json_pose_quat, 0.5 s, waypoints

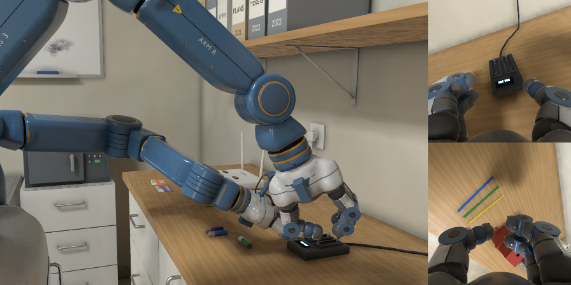R 587 -304 169, 46 -11 -88, 71 -55 44, 14, tips 0 -19 108, 15 17 110, -15 18 110. L 675 -32 79, 89 -3 -45, -14 -97 -20, 67, tips 0 46 114, 15 -44 115, -15 -44 115. Camera 219 -815 387, 34 93 -15, 94 -34 1
{"right": {"position": [0.587, -0.304, 0.169], "rotation": [0.158, 0.861, 0.448, 0.184], "gripper": 0.014, "thumb": [0.000, -0.019, 0.108], "index": [0.015, 0.017, 0.110], "middle": [-0.015, 0.018, 0.110]}, "left": {"position": [0.675, -0.032, 0.079], "rotation": [0.050, -0.845, 0.113, -0.520], "gripper": 0.067, "thumb": [0.000, 0.046, 0.114], "index": [0.015, -0.044, 0.115], "middle": [-0.015, -0.044, 0.115]}}

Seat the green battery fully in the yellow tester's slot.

{"right": {"position": [0.588, -0.303, 0.169], "index": [0.015, 0.017, 0.111]}, "left": {"position": [0.662, -0.011, 0.089], "rotation": [0.051, -0.860, 0.241, -0.447], "gripper": 0.027, "thumb": [0.000, 0.024, 0.108], "index": [0.015, -0.022, 0.109], "middle": [-0.015, -0.022, 0.109]}}
